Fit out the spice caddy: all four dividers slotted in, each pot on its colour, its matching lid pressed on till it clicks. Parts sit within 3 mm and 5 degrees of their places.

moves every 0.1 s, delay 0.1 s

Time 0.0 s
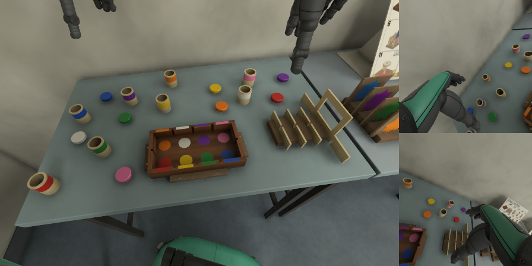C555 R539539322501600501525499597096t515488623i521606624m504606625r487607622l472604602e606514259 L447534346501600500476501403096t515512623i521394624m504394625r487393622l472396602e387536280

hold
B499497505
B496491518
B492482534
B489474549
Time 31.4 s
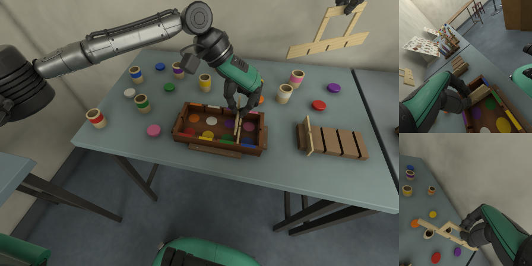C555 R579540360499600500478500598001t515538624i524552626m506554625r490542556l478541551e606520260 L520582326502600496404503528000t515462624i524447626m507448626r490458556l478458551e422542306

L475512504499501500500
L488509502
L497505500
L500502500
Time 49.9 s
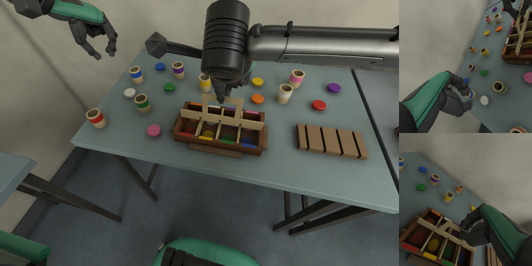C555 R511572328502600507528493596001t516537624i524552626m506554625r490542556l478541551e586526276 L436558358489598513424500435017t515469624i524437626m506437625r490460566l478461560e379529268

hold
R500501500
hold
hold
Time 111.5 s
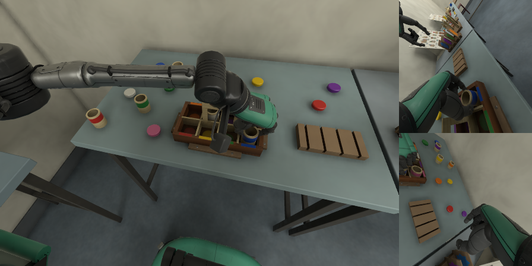C555 R605559315517598506464500593028t515517624i515576626m507544574r490540566l479539560e626523209 L530592315502597526400500507021t513478624i515429625m507455563r490457556l478458551e421540306

Lt501501500i500499500
Lt501502500i500499500
Lt501502500i500498500
Lt500502500i500497500
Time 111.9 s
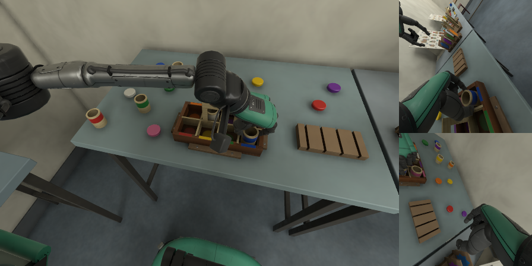C555 R605559315517598506464500593028t515517624i515576626m507544574r490540566l479539560e626523209 L530592315502597526400500507024t514481624i515427625m507455563r490458556l478458551e421540306

Lt500504500i500495500m500501504r500501504l500502503
Lt500503500m500501506l500501503
Lm500500506r500501507l501502506
Lt501501500m500500506r500501505l501500503
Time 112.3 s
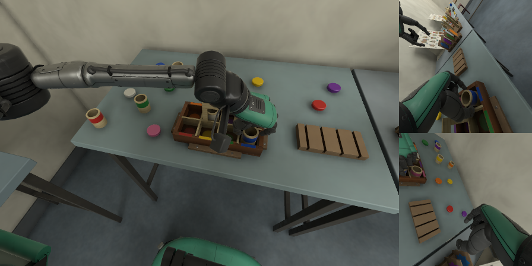C555 R605559315517598506464500593028t515517624i515576626m507544574r490540566l479539560e626523209 L530592315502597526400500507030t514484624i515423625m507456567r490459559l478459554e421540306

L500494500m500500505r500501505l500500503
L500484500m499501504r500500502l500500502
L499473501501500499500r500500502e498485501
L499463504502501499500m500500501
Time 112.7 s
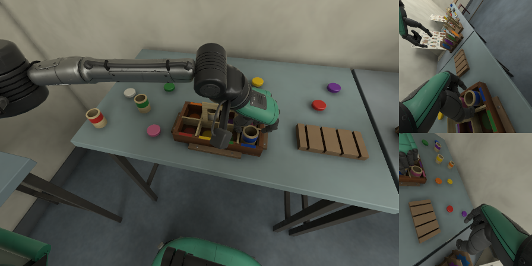C555 R605559315517598506464500593028t515517624i515576626m507544574r490540566l479539560e626523209 L530587315502597526400500507030t515484624i515422625m506457573r490460565l478460558e421539306

L497460513503502500500l500500501
L495463526504502500500
L493472537505502499500
L493482543505503499500l501501501
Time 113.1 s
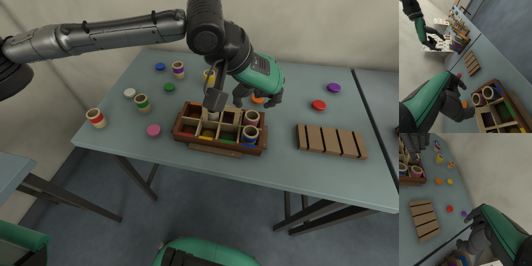C555 R605559315517598507464500593028t515517624i515576626m507544574r490540566l479539560e626523209 L528571323503595531400500509030t515484624i515422625m506456574r490460566l478460559e419532306

L492490547505503499500
L491496548505503499500e500500500
L491501548506502499500e502501501
L492505548506502499500e505504502
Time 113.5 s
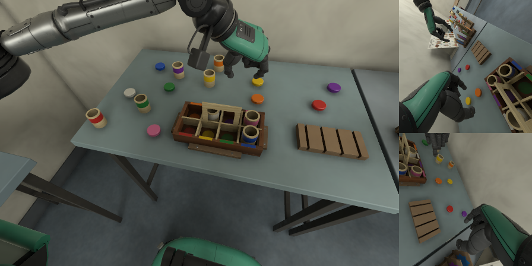C555 R605559315517598506464500593028t515517624i515576626m507544574r490540566l479539560e626523209 L525567344506592538401501514030t515484624i515422625m506456574r490460566l479461560e419531306

L492508547505503499500
L491510547505503499500
L491512547506502499500
L491513547506502499500
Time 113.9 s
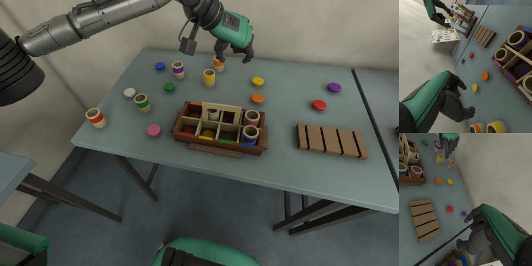C555 R605558315517598507464500593028t515517624i515576626m507544574r490540566l479539560e626523209 L521571365509589544402501518030t515484624i515422625m506456574r490460566l479461560e422534307

L492514546506502500500
L492516546506502500500
L492517545506503499500e526508505
L492518545506503499500e532507504
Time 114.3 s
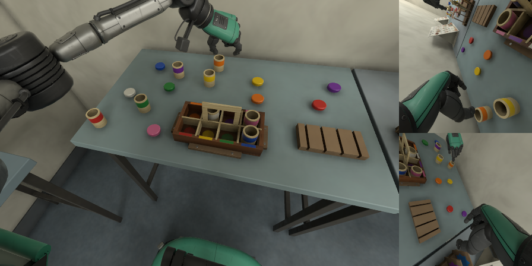C555 R605558315517598506464500593028t515517624i515576626m507544574r490540566l479539560e626523209 L518577386511586550402501521030t515484624i515422625m506456574r490460566l479461560e431539309

L493519539505502499500e535507503
L495520527504501500500
L497515516503501500500
L499507506
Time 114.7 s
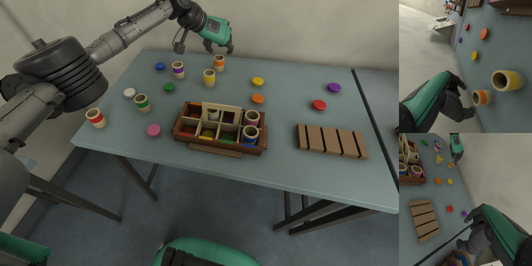C555 R605559315517598506464500593028t515517624i515576626m507544574r490540566l479539560e626523209 L515586401514582555403500524030t515484624i515422625m506456574r490460566l479461560e445542310

L500503501
hold
hold
hold
L499502498
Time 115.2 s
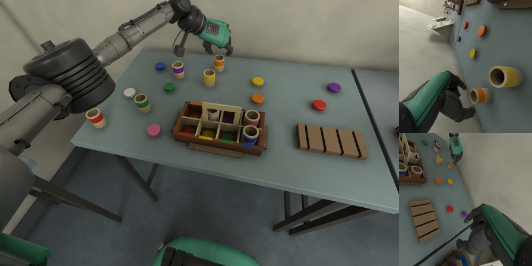C555 R605558315517598506464500593028t515517624i515576626m507544574r490540566l479539560e626523209 L515587402514582556403500525030t515484624i515422625m506456574r490460566l479461560e448543310

L499505497
L499510498
L499513500
L500511500
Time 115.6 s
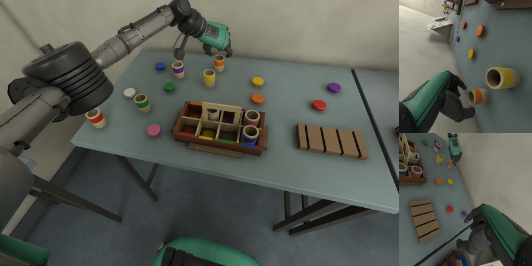C555 R605558315517598506464500593028t515517624i515576626m507544574r490540566l479539560e626523209 L515590401514582556403500525030t515484624i515422625m506456574r490460566l479461560e446544310

L500505500
L500501500
hold
hold
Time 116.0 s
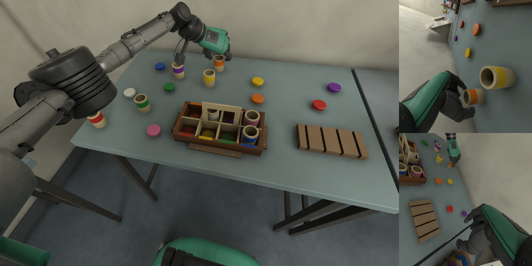C555 R605558315517598506464500593028t515517624i515576626m507544574r490540566l479539560e626523209 L515593401514582556403500525030t515484624i515422625m506456574r490460566l479461560e447545309

Lt500497500i501503500
Lt500495500i501505500
Li500505500
Lt500496500i500505500
Lt500496500i500505500
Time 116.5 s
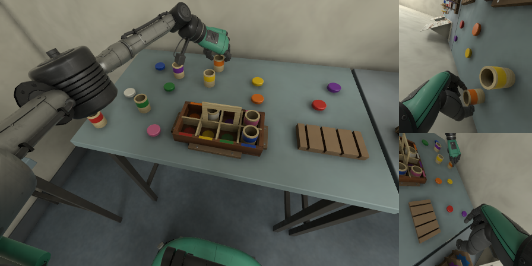C555 R605558315517598506464500593028t515517624i515576626m507544574r490540566l479539560e626523209 L515593401514582556403500525024t515480624i515427625m506456574r490460566l479461560e447545309

Li500505500
Li500504499
Lt501492498i501509498m500500498r500500498l500500498
Lt501486497i502513497m500500497r500500497
Lm500500497l501500497
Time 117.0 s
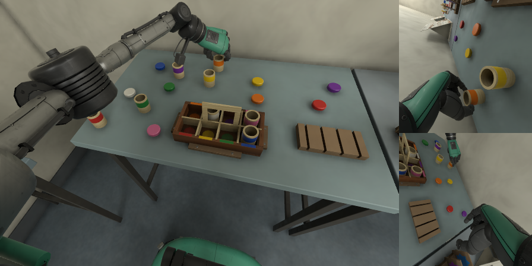C555 R605558315517598506464500593028t515517624i515576626m507544574r490540566l479539560e626523209 L515593401514582556403500525021t515479624i515429625m507456573r490460565l479461559e447545309

L500499499t501485497i502514497m500500497r500500497
L500494499m500500497r500500497l501500497
L499487498m500500497
L497477494500502500500m500500497r500500497l500500498
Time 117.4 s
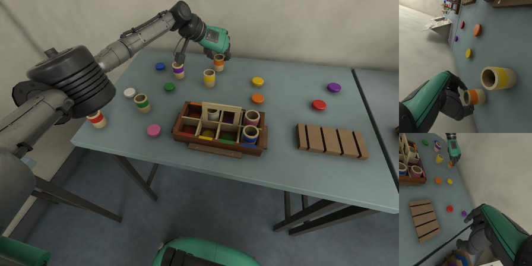C555 R605558315517598506464500593028t515517624i515576626m507544574r490540566l479539560e626523209 L515591401514582556403500525020t515478624i516430625m507456569r491460561l480461555e447545309

L494470488500505500500m500500497l500500498
L490466477500510500500m500500497r499500497l500500498e468489499
L486466467500514500500e461490496
L483472459499516500500m500499498r499499498l500499499e460495493
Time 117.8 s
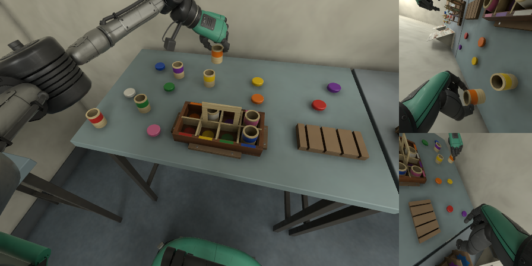C555 R605559315517598506464500593028t515517624i515576626m507544574r490540566l479539560e626523209 L512578393520582554406500535020t515478624i516430625m507456565r490460558l479461553e437542309

L482478456499518500500e462498490
L481485455499519500500e466500489
L481489454499519500500i501514497m500499499r500498499l500499499e469502488
L481493454499520500500e472502487
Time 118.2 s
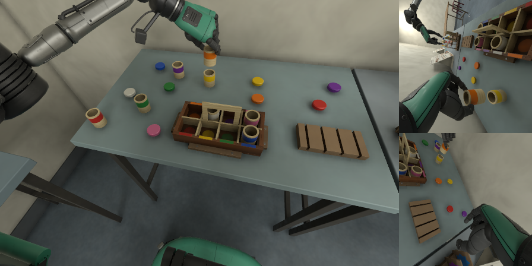C555 R605558315517598506464500593028t515517624i515576626m507544574r490540566l479539560e626523209 L504569374533582548418499558021t515478624i516430625m507455564r490459557l479460552e420540305

L481497454499520500500e475503487
L482501455499519500500e477503486
L482507455499519500500e478504485
L483515456499519499500e480506485
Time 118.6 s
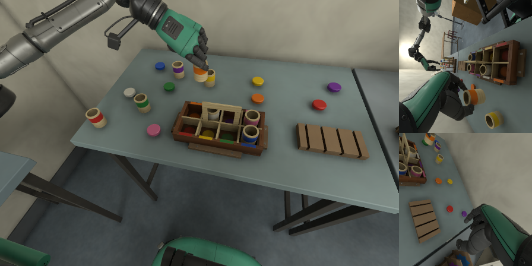C555 R605558315517598506464500593028t515517624i515576626m507544574r490540566l479539560e626524209 L497569354545582537438499578021t515478624i515430625m507454563r490458556l478459551e408541299

L484523460498517500500e483506486
L489526473498512500500e490508490
L495525487499506500500e496508494
L499517495
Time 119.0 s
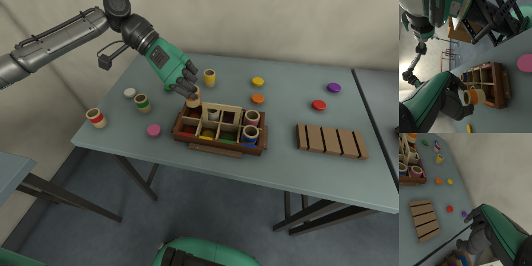C555 R605558315517598507464500593028t515517624i515576626m507544574r490540566l479539560e626524209 L491579340551582526455500589021t515478624i515430625m507454563r490458556l478459551e400544293

L500508499
hold
hold
hold
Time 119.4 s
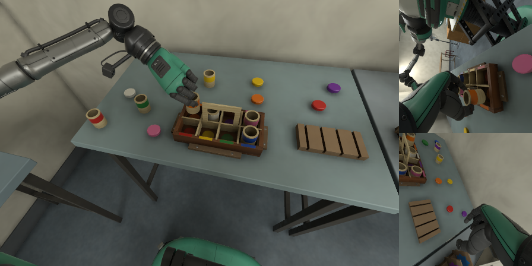C555 R605559315517598506464500593028t515517624i515576626m507544574r490540566l479539560e626524209 L491582339551582525456500590021t515478624i515430625m507454563r490458556l478459551e400545293

L500504499
L500510499
L500514499
L500515500
L500514500
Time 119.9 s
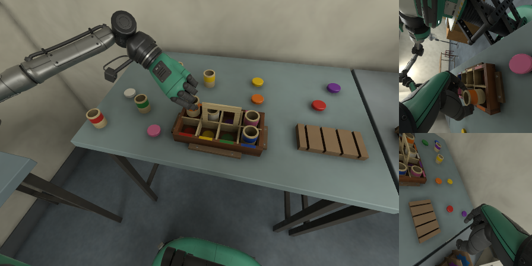C555 R605559315517598506464500593028t515517624i515576626m507544574r490540566l479539560e626524209 L491586339551582525456500590021t515478624i515430625m507454563r490458556l478459551e400547292

L500512500
L500508500
L500505500
hold
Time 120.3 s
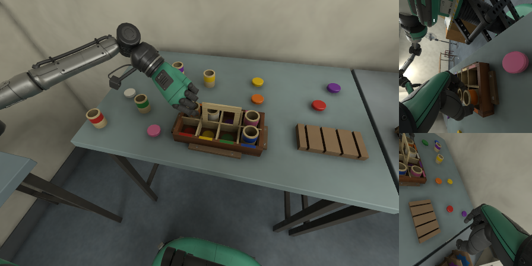C555 R605559315517598506464500593028t515517624i515576626m507544574r490540566l479539560e626523209 L491591339551582525456500590021t515478624i515430625m507454563r490458556l478459551e400549292

hold
Lt502486497r500499499l500499500
hold
Lt502489498i501511498
Lt500496499i500504499r500501500l500501500
Lt500501500i500499500
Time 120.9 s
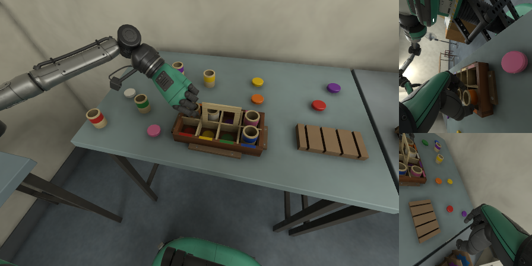C555 R605559315517598506464500593028t515517624i515576626m507544574r490540566l479539560e626524209 L491592339551582525456500590021t515478624i515430625m507454563r490457556l478458551e401549292

Li500499500
Lt500502500i501498500
Lt500502500i500498500
Lt500505500i500494500m500501502r500500502l501500501
L500500499t500504500i500495500m500501505l501502503
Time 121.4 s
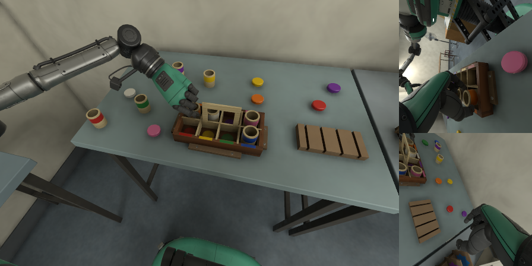C555 R605559315517598506464500593028t515517624i515576626m507544574r490540566l479539560e626524209 L491592339551582525456500590025t515481624i516427626m507454563r490458556l478459551e401549292

Lm500500506r500501506l501501505
L500500500i500499500m500500506r500501504
L500498500m500500505l500500502
L499490500m500501504r500500502l500500502
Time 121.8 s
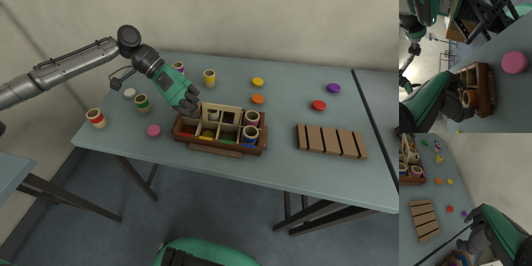C555 R605559315517598506464500593028t515517624i515576626m507544574r490540566l479539560e626524209 L491592339551582525456500590031t515484624i515422626m507455569r490459561l478460555e400549292

L495482502m500501503
L482481506499498502500r500500502
L468485510498496504500r500500502l500500502e489486495
L460490512497495504500r500500502
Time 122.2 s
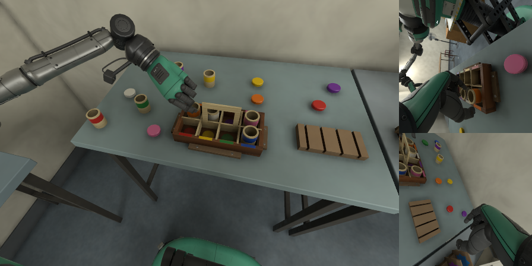C555 R605559315517598506464500593028t515517624i515576626m507544574r490540566l479539560e626524209 L488586340550583526455500589031t515485624i515422626m507456573r490459563l478460557e399547291

L459494513497495504500m500500501r500500502
L459497513497496504500l501500501
L459498513497496505500
L459501513498495505500
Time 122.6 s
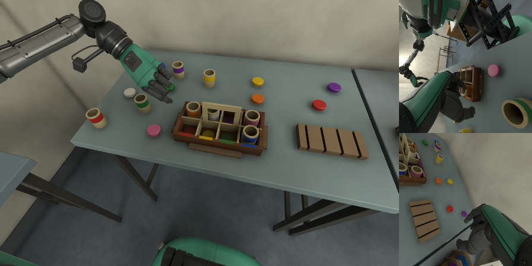C555 R605558315517598506464500593028t515517624i515576626m507544574r490540566l479539560e626523209 L470583346543586525449501586031t515485624i515422626m507456574r490459565l478460559e394542288

L461503512498495504500
L468507510498496504500
L477510507498497503500
L489509503
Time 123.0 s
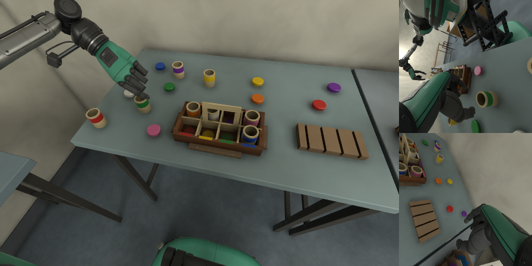C555 R605558315517598507464500593028t515517624i515576626m507544574r490540566l479539560e626523209 L453584351536590525443500582031t515485624i515422626m507456574r490459566l479461559e392541286

L497505501500500501500
L500502500
hold
hold
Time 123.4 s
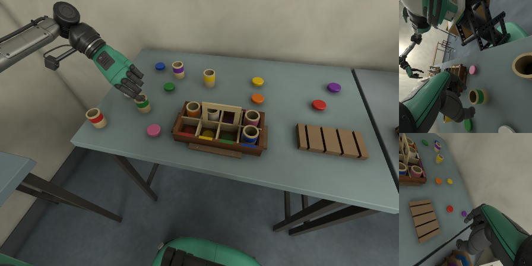C555 R605558315517598506464500593028t515517624i515576626m507544574r490540566l479539560e626523209 L450587352535591524442500581031t515485624i515422626m507456574r490459566l479461559e392542286

hold
L500502499
L500505498
L500510498
L500513499e500500500
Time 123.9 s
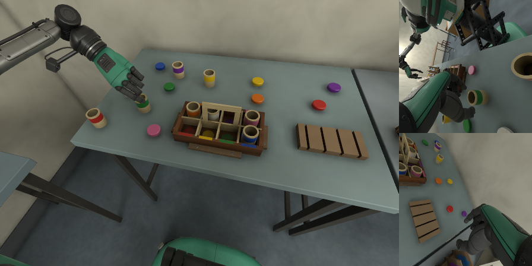C555 R605558315517598506464500593028t515517624i515576626m507544574r490540566l479539560e626523209 L450589351535591525442500581031t515485624i515422626m507456574r490459566l479461559e392542285

L500510500
L500505500
hold
hold
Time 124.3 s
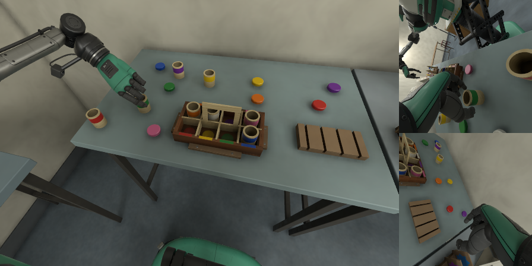C555 R605559315517598506464500593028t515517624i515576626m507544574r490540566l479539560e626523209 L450593351535591525442500581031t515485624i515422626m507456574r490459566l479461559e392542285

hold
Lt500495500i500505500
hold
Li500505500
Lt500496500i500505500
Li500505500
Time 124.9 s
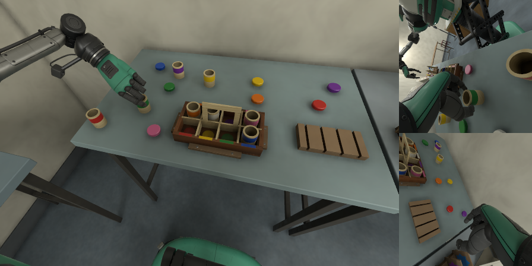C555 R605559315517598506464500593028t515517624i515576626m507544574r490540566l479539560e626523209 L450593351535591525442500581024t515481624i515427626m507456574r490459566l479461559e392542285

Lt499500500i500502500
Lt500495499i500506498m500500499l500500499
Lt501489498i501511497m500500497r500500497l500500497
Lt501485497i501514497
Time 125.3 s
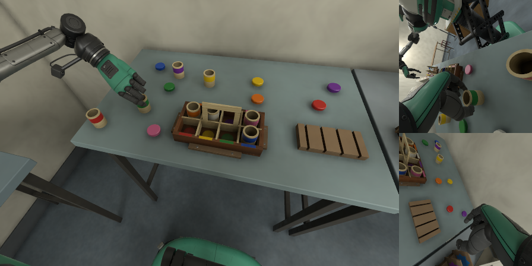C555 R605559315517598506464500593028t515517624i515576626m507544574r490540566l479539560e626523209 L450593351535591525442500581023t515480624i515429626m507456574r490459566l479461559e392542285

Lm500500497r500500497
L501497500t501485497m500500497r500500497l501499498
L503491499500499500500i502514497m500500497l501499498
L508484496m500500497r500500497l501499498
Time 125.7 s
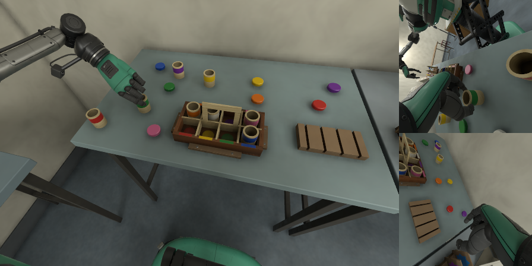C555 R605558315517598506464500593028t515517624i515576626m507544574r490540566l479539560e626523209 L450593351534591525442500581021t515479624i515430625m507456570r490459562l479460556e392542285

L515477492500498500500m500500497r500500497l500500498
L523471488500497500500
L529466485500497500500m500500497r499499497l500500498
L533464483500496500500
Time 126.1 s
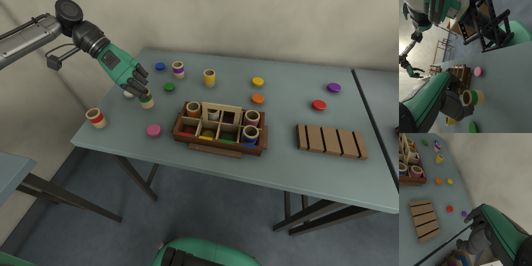C555 R605558315517598506464500593028t515517624i515576626m507544574r490540566l479539560e626523209 L456583348534591526439500580021t515479624i515429625m507456567r491459559l479460553e391540284

L535465483500496499500m500500497l500499498
L536467482500497499500e503492505
L537468481500497500500m500499498r500499499l500499499
L538470481500496500500
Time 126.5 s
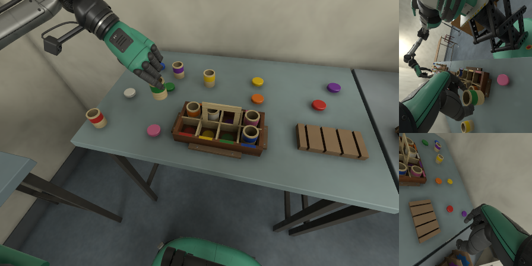C555 R605559315517598506464500593028t515517624i515576626m507544574r490540566l479539560e626523209 L471568341532591528435500576021t515479624i515429625m507456564r490459557l478459551e391537286

L539473480499496499500
L541476480499496499500
L543480479500496500500e515494515
L544488478500497500500e517494516
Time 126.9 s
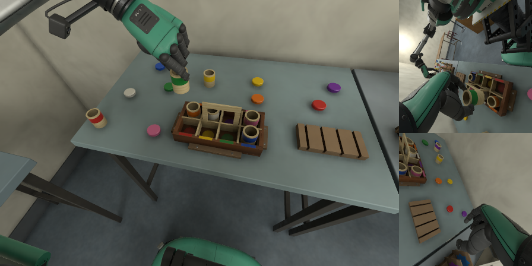C555 R605559315517598506464500593028t515517624i515576626m507544574r490540566l479539560e626523209 L489556332530591529431500572021t515479624i515429625m507455563r490458556l478458551e396536291

L544498477500497499500
L540513479500496499500
L533528483500496499500
L524541487500496499500
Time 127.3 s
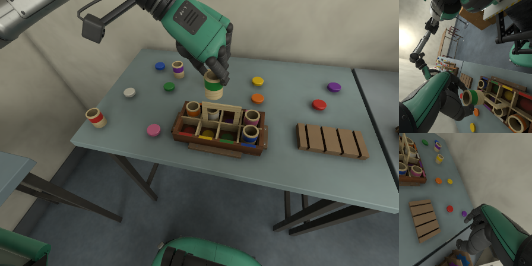C555 R605558315517598506464500593028t515517624i515576626m507544574r490540566l479539560e626523209 L507555322528591531427500568021t515479624i515429625m507455563r490458556l478458551e404534298

L515548491500496500500
L507545495500497500500e499513497
L502537498501498499500
L500525500
